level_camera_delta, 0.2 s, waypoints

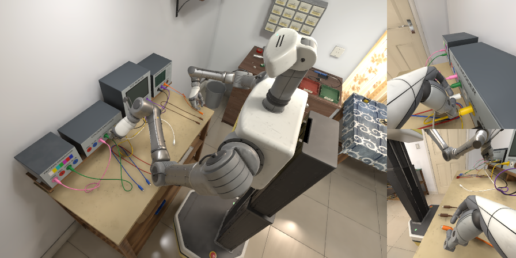R 175 956 1011, 52 78 -35, -57 1 -82, 7, tips 17 34 122, 18 67 124, 7 47 80, -11 43 71. L -297 867 657, -40 88 25, 45 -5 89, 0, tips 18 -41 122, 19 -62 123, 7 -48 69, -11 -46 61. Base. Camera 1744, 10 76 64, 99 -13 0

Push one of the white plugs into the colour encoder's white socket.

R499500500500500500499t500499500i499500500m500499500r500500500 L496500502501501501500t502496499i501504498m500500500r500501500 B500500500
